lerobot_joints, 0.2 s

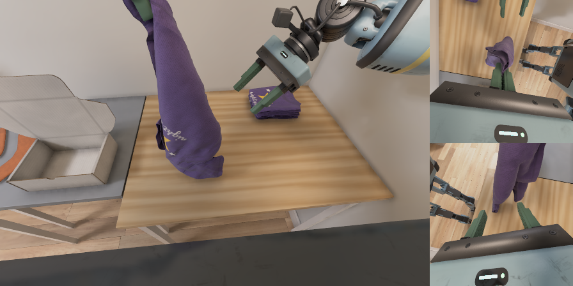R joints 123 47 -93 97 -45 67 -72, 486 -112 307, -14 70 -70, 91 36 18, 66. L joints 156 22 -108 75 -40 87 -38, 497 70 475, 1 -30 -95, -100 -1 0, 3. Torso joints 445. Base. Head -5 52. Camera 167 -7 551, 61 -5 -79, -9 -100 0
{"right_j1.pos": 123.2, "right_j2.pos": 46.7, "right_j3.pos": -93.0, "right_j4.pos": 97.1, "right_j5.pos": -45.0, "right_j6.pos": 66.6, "right_j7.pos": -72.1, "right_grip.pos": 60, "left_j1.pos": 156.0, "left_j2.pos": 21.7, "left_j3.pos": -107.8, "left_j4.pos": 74.8, "left_j5.pos": -40.3, "left_j6.pos": 87.1, "left_j7.pos": -38.2, "left_grip.pos": 2, "t1.pos": 444.9, "forward.pos": 0.0, "left.pos": 0.0, "turn_left.pos": 0.0, "pan.pos": -5.0, "tilt.pos": 52.0}

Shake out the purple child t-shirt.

{"right_j1.pos": 122.3, "right_j2.pos": 49.7, "right_j3.pos": -95.5, "right_j4.pos": 100.2, "right_j5.pos": -43.1, "right_j6.pos": 59.3, "right_j7.pos": -68.5, "right_grip.pos": 60, "left_j1.pos": 156.0, "left_j2.pos": 21.7, "left_j3.pos": -107.8, "left_j4.pos": 74.8, "left_j5.pos": -40.3, "left_j6.pos": 87.1, "left_j7.pos": -38.1, "left_grip.pos": 0, "t1.pos": 445.1, "forward.pos": -0.2, "left.pos": 0.2, "turn_left.pos": 0.0, "pan.pos": -5.0, "tilt.pos": 52.0}
